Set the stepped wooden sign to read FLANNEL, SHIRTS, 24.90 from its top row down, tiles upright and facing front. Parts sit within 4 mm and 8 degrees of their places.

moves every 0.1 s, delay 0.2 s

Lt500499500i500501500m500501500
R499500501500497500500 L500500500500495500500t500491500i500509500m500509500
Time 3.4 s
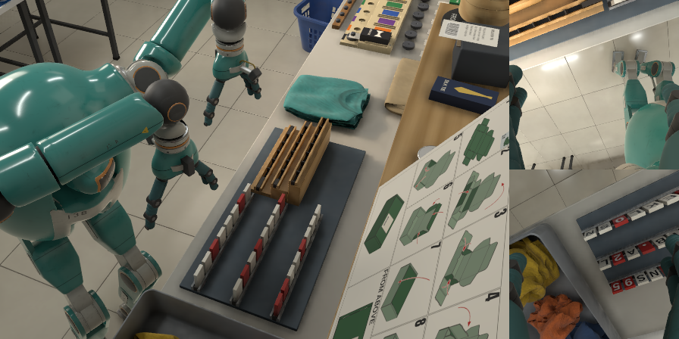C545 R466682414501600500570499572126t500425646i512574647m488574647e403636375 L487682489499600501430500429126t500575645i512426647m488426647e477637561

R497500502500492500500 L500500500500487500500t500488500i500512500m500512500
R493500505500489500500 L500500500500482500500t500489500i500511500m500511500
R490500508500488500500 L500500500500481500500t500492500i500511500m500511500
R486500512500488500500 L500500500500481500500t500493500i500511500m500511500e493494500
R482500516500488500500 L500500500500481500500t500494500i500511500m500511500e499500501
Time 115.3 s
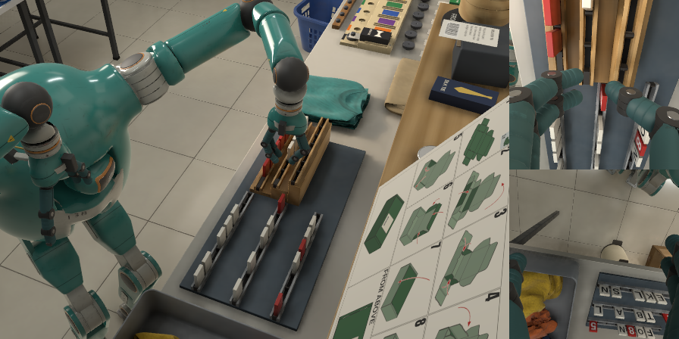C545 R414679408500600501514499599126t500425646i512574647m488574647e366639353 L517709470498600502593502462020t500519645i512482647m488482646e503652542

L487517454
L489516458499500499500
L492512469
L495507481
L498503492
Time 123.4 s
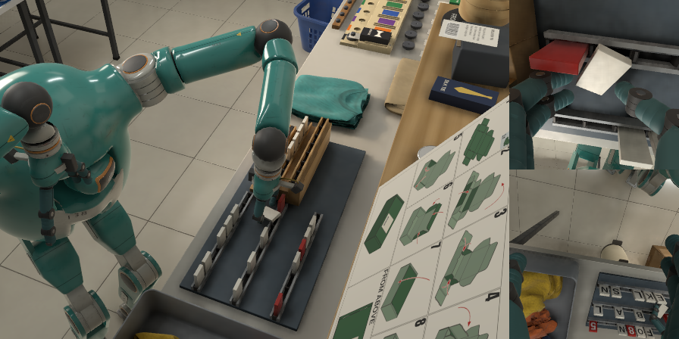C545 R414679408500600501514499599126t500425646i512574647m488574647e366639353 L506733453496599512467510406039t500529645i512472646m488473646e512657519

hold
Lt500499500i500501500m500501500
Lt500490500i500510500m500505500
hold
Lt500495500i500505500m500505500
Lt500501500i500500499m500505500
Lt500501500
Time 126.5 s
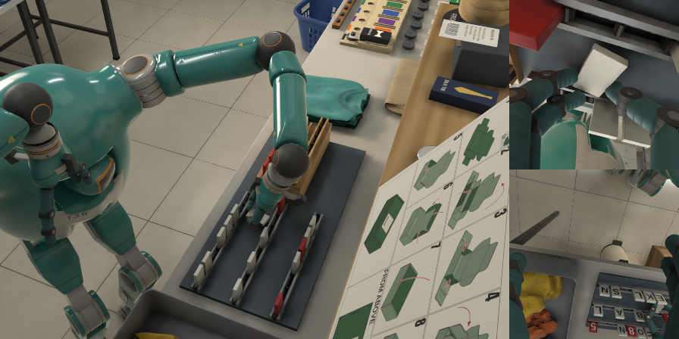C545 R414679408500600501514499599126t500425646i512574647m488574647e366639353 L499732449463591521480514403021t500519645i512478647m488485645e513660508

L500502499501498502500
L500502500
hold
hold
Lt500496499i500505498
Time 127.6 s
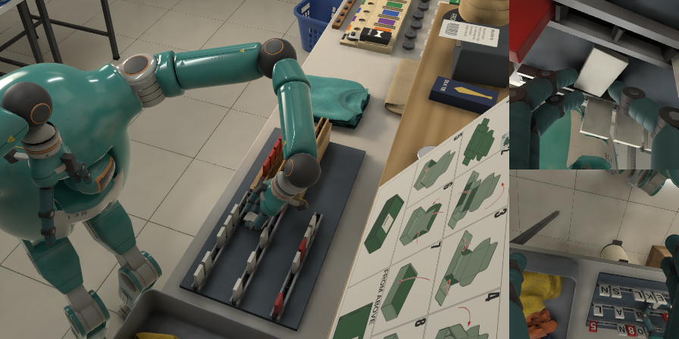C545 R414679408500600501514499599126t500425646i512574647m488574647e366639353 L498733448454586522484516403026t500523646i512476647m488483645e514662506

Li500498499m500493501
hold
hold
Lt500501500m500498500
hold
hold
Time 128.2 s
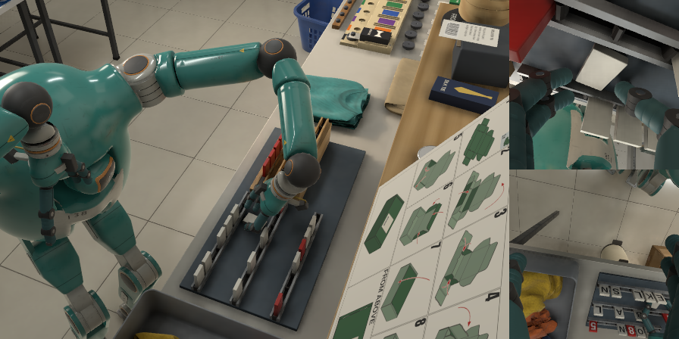C545 R414679408500600501514499599126t500425646i512574647m488574647e366639353 L498733448454586522484516403039t500529646i512472646m488473646e514662506

L502498499
L504493498
L506488497
L509482495
L513476493
L515472493
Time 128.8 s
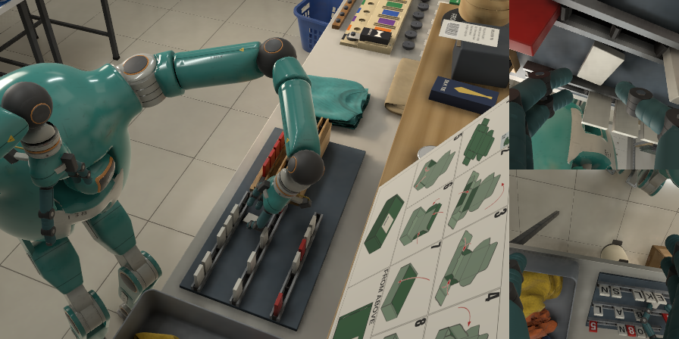C545 R414679408500600501514499599126t500425646i512574647m488574647e366639353 L500730447454586522484516403040t500529646i512472646m488472646e513662506

L514473494
L510480495
L505491497
hold
hold
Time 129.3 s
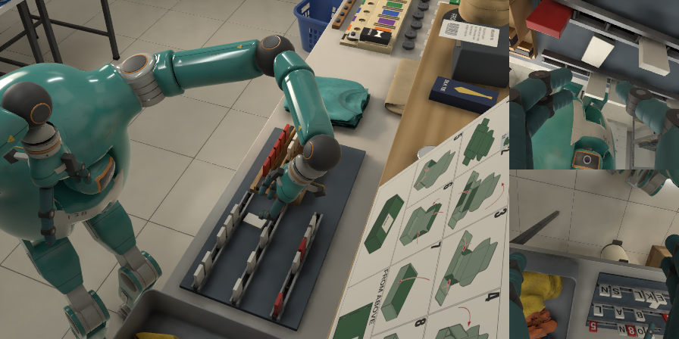C545 R414679408500600501514499599126t500425646i512574647m488574647e366639353 L507717444454586522484516403040t500529646i512472646m488472646e513658502

hold
L500494500t500495500i500508500m500507500
L500486500500501499500i500510500m500510500
L500476500499507498500t500495500i500505500m500504500
L501471500498514496500t500495500i500504500m500504500
L505470502497517496500t500499500i500501500m500500501
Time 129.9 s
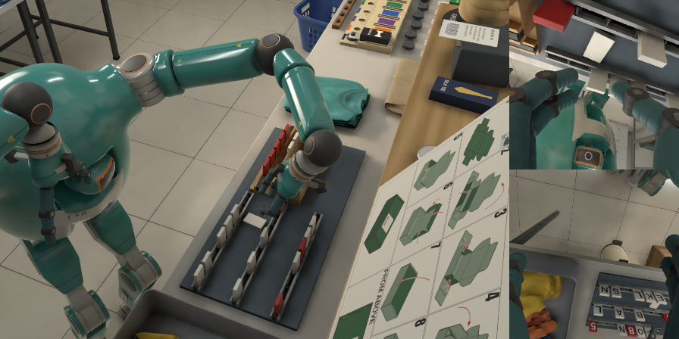C545 R414679408500600501514499599126t500425646i512574647m488574647e366639353 L507713444455586523482516403029t500525646i512479646m488479646e512657502

L510472506497518496500t500496499i500503500m500503500
L515474509497518496500t500497500i500501500m500502500e495485502
L519477511497517496500t500497499i500502499e493480504
L522479513497517496500t500499500i500501500e492479506
L524481514496518496500i500500501e492480508
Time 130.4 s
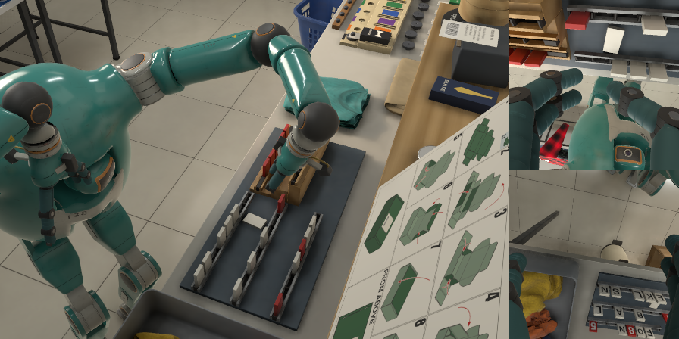C545 R414679408500600501514499599126t500425646i512574647m488574647e365639353 L512698447470591529454513412022t500520645i512481646m488481647e510650501

L525482515496518497500e492482510
L525482515496517497500e493484510
L525483515495517497500e495488511
L525482514495518497500e498495512
L525482514495518498500i500500499e499498511
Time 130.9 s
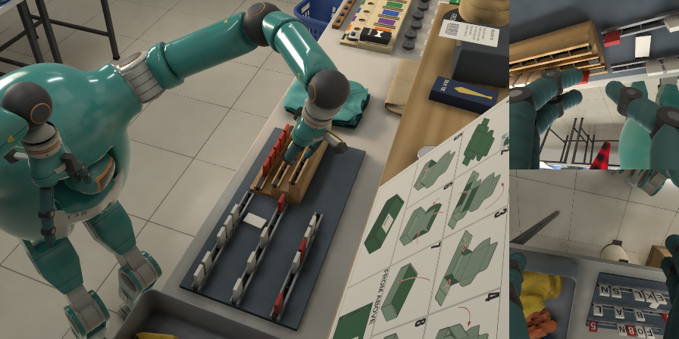C545 R414679408500600501514499599126t500425646i512574647m488574647e366639353 L525688454485595529429510430021t500520645i512481647m488481646e506640506

L525482514495518498500
L525483515496517499500
L525482515495517499500
L525483514495518499500
L525482515495518499500
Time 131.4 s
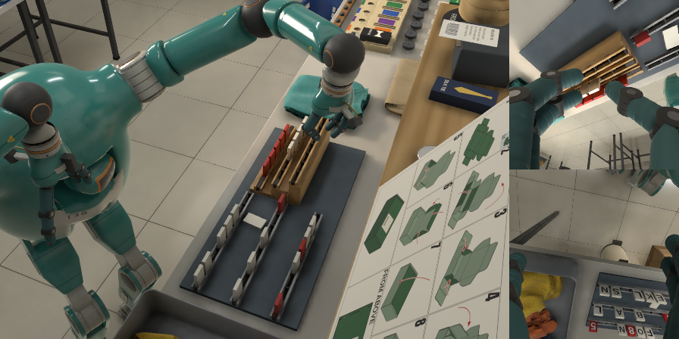C545 R414679408500600501514499599126t500425646i512574647m488574647e366639353 L539679462496597522411507456021t500520645i512482646m488481646e505639512

L525482515495518500500
L525482515495518500500
L525483514495518501500
L524483514496517501500
L522485513496517501500
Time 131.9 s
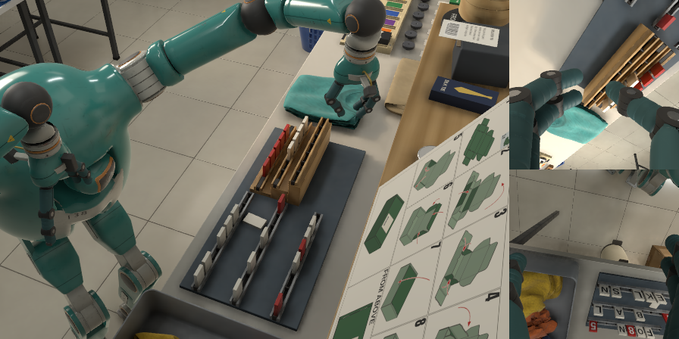C545 R414679408500600501514499599126t500425646i512574647m488574647e365639353 L553669470502599511401504487021t500520645i512482646m488481646e505638515

L520486511495518501500
L515490509495518502500
L511493507496517502500
L506496504498510501500
L502498501500504500500
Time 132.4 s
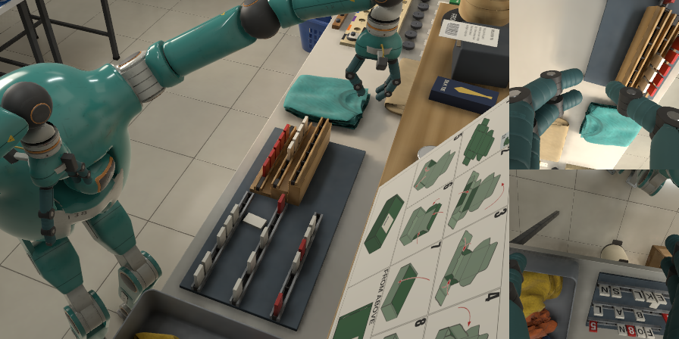C545 R414679408500600501514499599126t500425646i512574647m488574647e365639353 L563663475501600501402500518021t500520645i512482646m488481646e505637509

hold
hold
hold
hold
hold
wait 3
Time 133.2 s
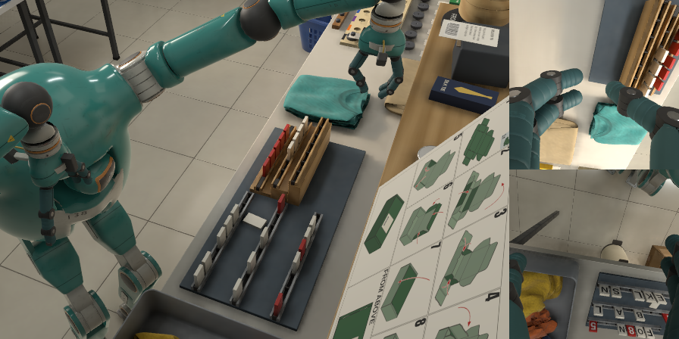C545 R414679408500600501514499599126t500425646i512574647m488574647e366639353 L564662476500600500403500525021t500520645i512482646m488481646e504637506

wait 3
R506502503500502500500t500504500i500496500m500496500
R514504506500504500500t500512500i500488500m500488500
R525506511500504500500 L500500500
R534509515500504500500t500510499i500490499m500490499
R539510518500505500500t500507499i500489499m500489499
R540511518500505500500t500506500i500489500m500489500e538498517
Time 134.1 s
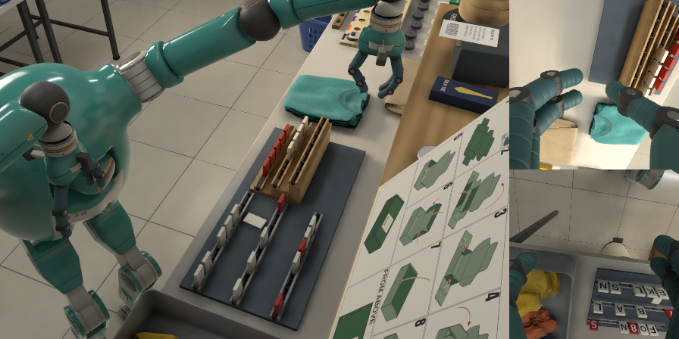C545 R422681411500600501519499598109t500436646i512562647m488562647e372639355 L564662476500600500403500525021t500520645i512482646m488481646e504637506

R540511518500504499500t500506500i500488500m500488500e536499519
R540510518500504499500t500506500i500487496m500487496e535501520
R540510518500504499500t500508500i500488493m500488493e535502522
R541510518500504499500t500508500i500486485m500486485e533502523
R540511518500505499500t500509498i500488488m500488488
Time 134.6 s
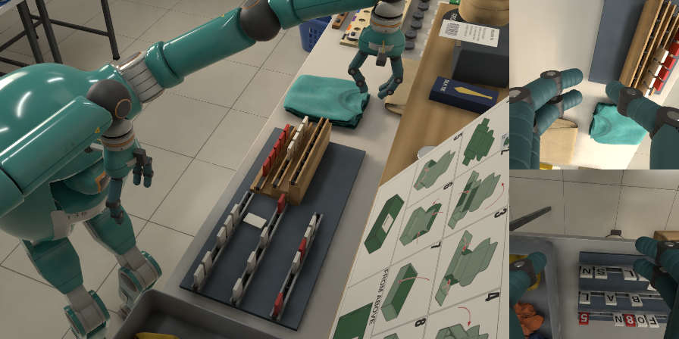C545 R443686421500600501527499596080t500446645i512543644m488543644e392639364 L564662476500600500403500525021t500520645i512482646m488481646e504637506

R540511518500505500500t500509494i500491492m500491492
R540511518500504500500t500509491i500497497m500497497
R540511518500504499500t500511487i500498499m500498499
R540511518499505499500t500512490e525505532
R540510518500505499500t500508499i500496499m500496499
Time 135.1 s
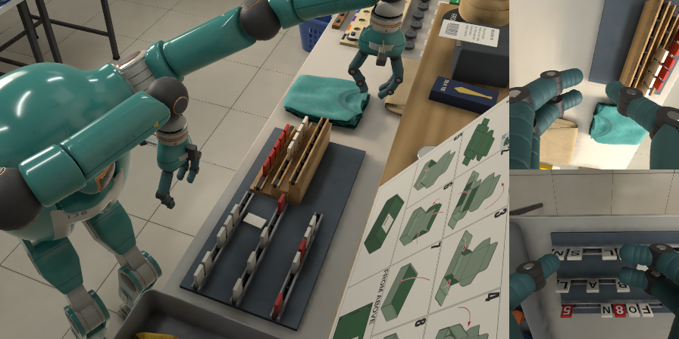C545 R465692431499600501535499594051t500461638i512529631m488529631e410642378 L564662476500600500403500525021t500520645i512482646m488481646e504637506

R540510519500504499500t500495505i500499500m500499500
R540510518500504499500t500498500
R541510518500504499500t500501495
R540511518500504499500t500504494i500501500m500501500
R534518516499505499500t500500498
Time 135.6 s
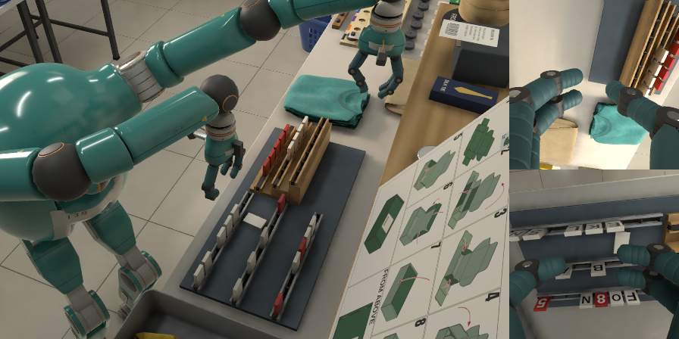C545 R486698441499600501543499590043t500467634i512527630m488527630e423647397 L564662476500600500403500525021t500520645i512482646m488481646e504637506

R527525513499504499500t500506497i500496498m500496498
R516533507500502499500t500502500i500501500m500501500
R506538502t500501500e504516498
R501531499i500502501m500502501
R500520499
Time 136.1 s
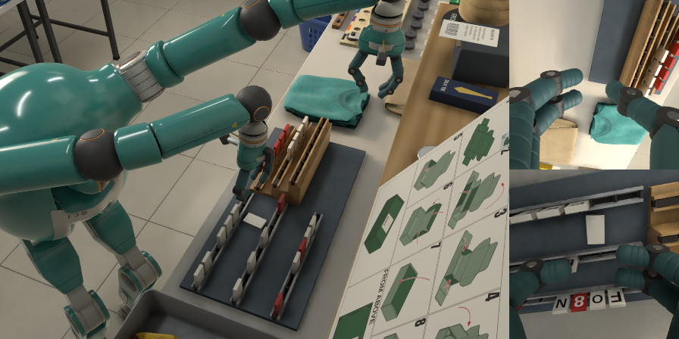C545 R500711448500600500548500588037t500472629i512526630m488526630e432658419 L564662476500600500403500525021t500520645i512482646m488481646e504637506

R500510501
hold
hold
hold
R500506499
R500515500
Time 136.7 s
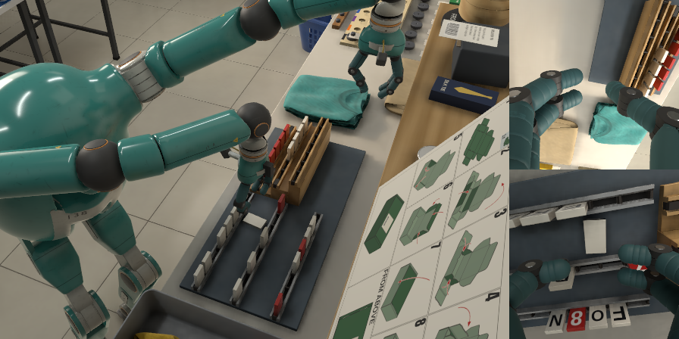C545 R500719448500600500548499588040t500471629i512528630m488528630e432662417 L564662476500600500403500525021t500520645i512482646m488481646e504637506

R500527500500501501500
R500535500
R500530499
R499521500
R499514500
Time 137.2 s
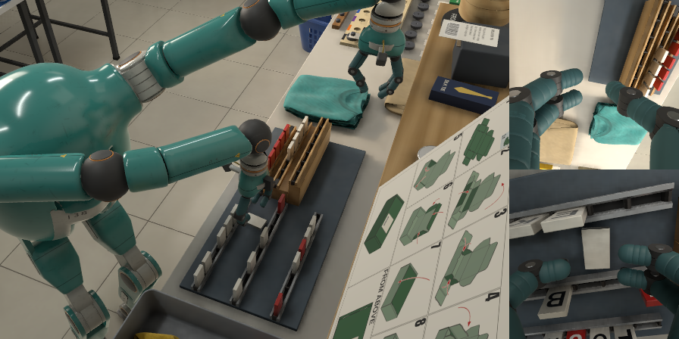C545 R500731447499600500549500587040t500471629i512528630m488528630e433668416 L564662476500600500403500525021t500520645i512482646m488481646e504637506

R500511500
R500509500
R500507500
R500504500
R500502500
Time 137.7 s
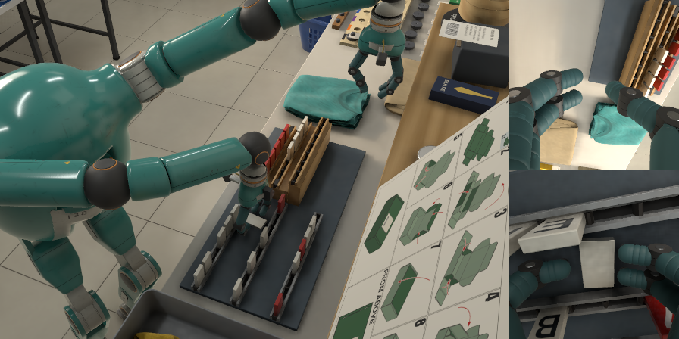C545 R500737447499600500549500587040t500471629i512528630m488528630e433673415 L564662476500600500403500525021t500520645i512482646m488481646e504637506

R500501500
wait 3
R500501500
hold
R500501500
R500501500
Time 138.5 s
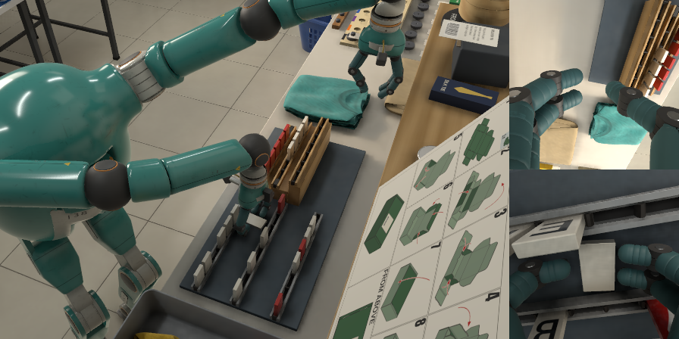C545 R500738447499600500549500587040t500471629i512528630m488528630e433673415 L564662476500600500403500525021t500520645i512482646m488481646e504637506

hold
R500502500
hold
R500501500499500500500
Rm500501501
hold
Ri500501501
hold
Rt500505500i500496501m500497501
Ri500495500m500496500
Rt500505500i500495500m500495500
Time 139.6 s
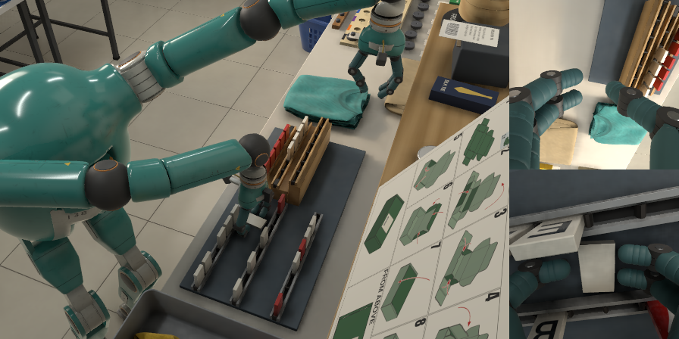C545 R500739448500600500549500587040t500471629i512528630m488528630e433674415 L564662476500600500403500525021t500520645i512482646m488481646e504637506

R500501499i500495500m500495500
Rt500502500i500495500m500495500
Rt500502500i500495500m500495500
Rt500498500i500498500m500495500
Rt500500499m500499499
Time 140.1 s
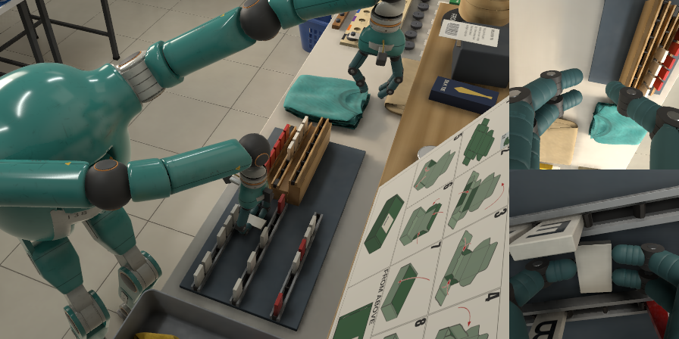C545 R500739448500600500549500587029t500476630i512522630m488522630e433674415 L564662476500600500403500525021t500520645i512482646m488481646e504637506

Rt500502498i500498499m500499499
hold
Rt500504499i500497499m500498499
hold
hold
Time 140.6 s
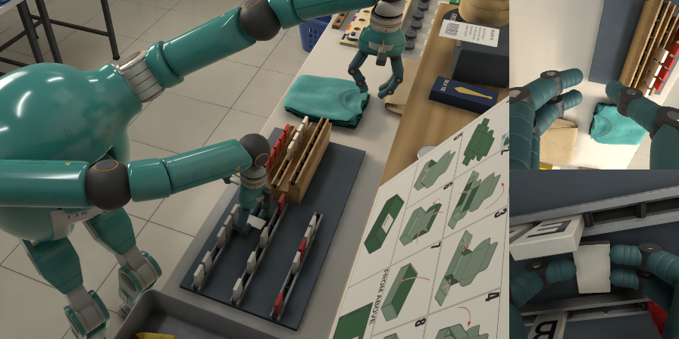C545 R500739448500600500549500587027t500476629i512520630m488521630e433674415 L564662476500600500403500525021t500520645i512482646m488481646e504637506

R500501500
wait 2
R500498500
R500495500
R500492500
R500490500
R500486500
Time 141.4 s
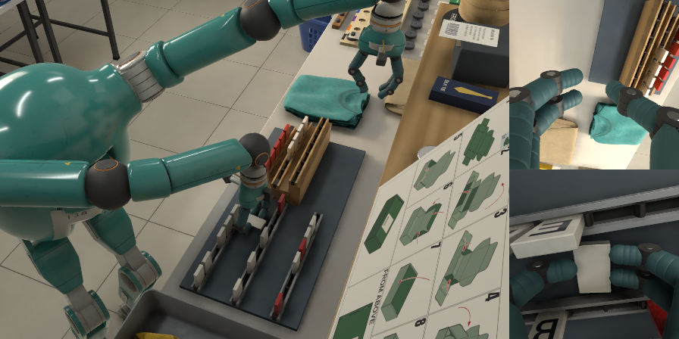C545 R500738447500600500549500587026t500477629i512520630m488521630e433673415 L564662476500600500403500525021t500520645i512482646m488481646e504637506

R500482500
R500475500
R500469500
R500468500
R500472500
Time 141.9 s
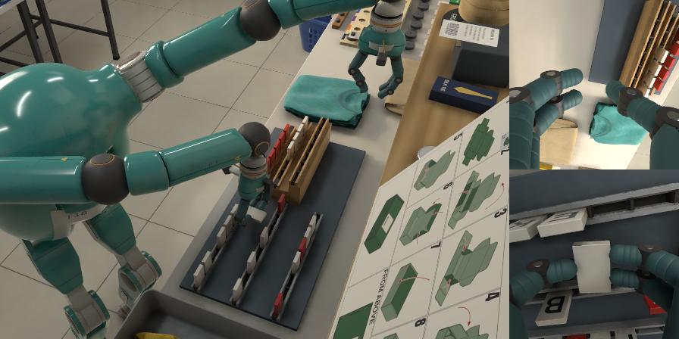C545 R500729447500600500549500587026t500477629i512520630m488521630e433669415 L564662476500600500403500525021t500520645i512482646m488481646e504637506

R500483500
R500494500
hold
hold
R500493499
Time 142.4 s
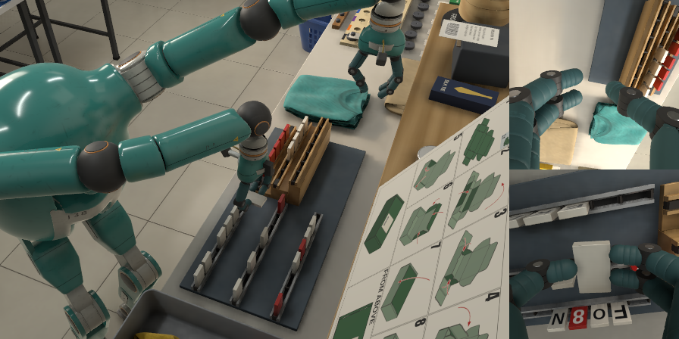C545 R500718448500600500549500587026t500477629i512520630m488521630e432663417 L564662476500600500403500525021t500520645i512482646m488481646e504637506

R500484499
R500471500
R500463500500500499500e496478510
R501468498497499493500e493474493
R500477494493498488500
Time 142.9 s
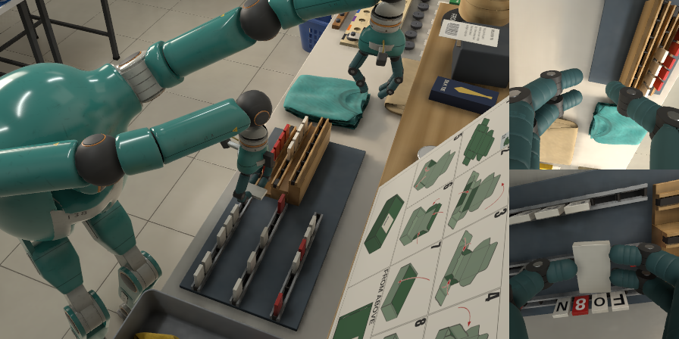C545 R500709447500600500549500587026t500477629i512520630m488521630e432660418 L564662476500600500403500525021t500520645i512482646m488481646e504637506

R499483493492497485500
R500485492492498484500
R501486491492498484500
R501488489492497485500
R501491486493497485500
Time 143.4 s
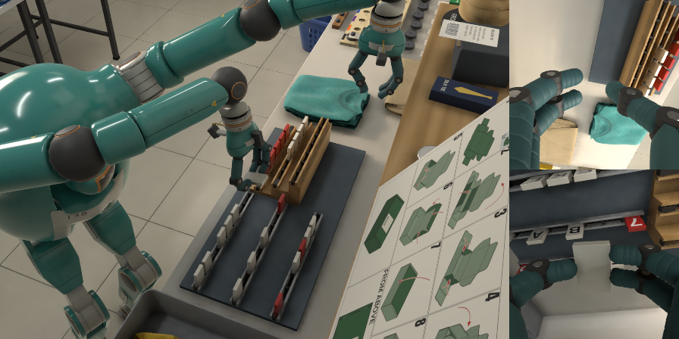C545 R501697444524596488546500589026t500477629i512520630m488521630e427647409 L564662476500600500403500525021t500520645i512482646m488481646e504637506

R502492484493498484500
R502492483493498484500
R502492484493497484500e486487483
R502493484493497484500e486487485
R502493483493498484500
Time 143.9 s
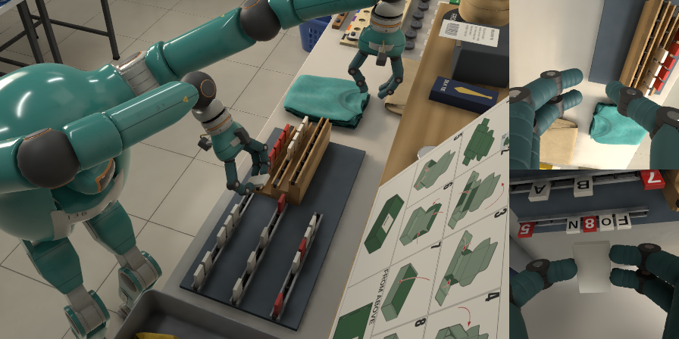C545 R502692436552583477542499591026t500477629i512520630m488521630e420640397 L564662476500600500403500525021t500520645i512482646m488481646e504637506

R502493483493498484500
R502493483493497484500
R503493484494497484500
R503494484494498484500
R502494484494498483500
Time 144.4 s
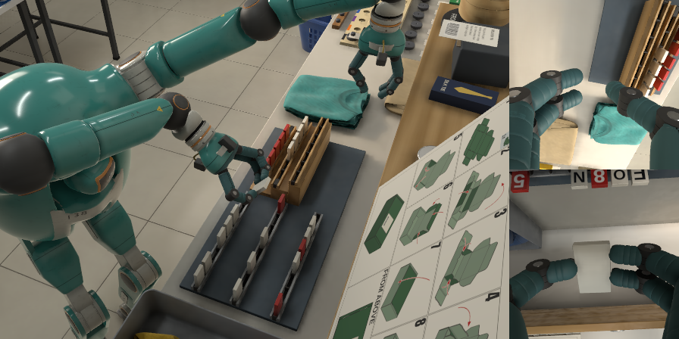C545 R504688427575560472536499593026t500477629i512520630m488521630e413635389 L564662476500600500403500525021t500520645i512482646m488481646e504637506

R502493484494498483500
R502494485494497483500
R502496487494497483500e498508490
R502497490494498483500
R502497493494498483500
